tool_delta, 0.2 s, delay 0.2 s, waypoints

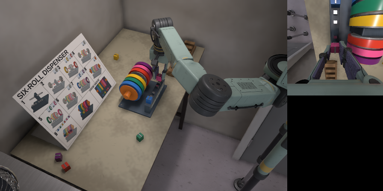R 66 738 789, 0 100 0, -91 0 41, 23. Base. Camera 864, -1 74 67, 100 1 0

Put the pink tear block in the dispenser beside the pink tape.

R501500511500500501477 B500500500
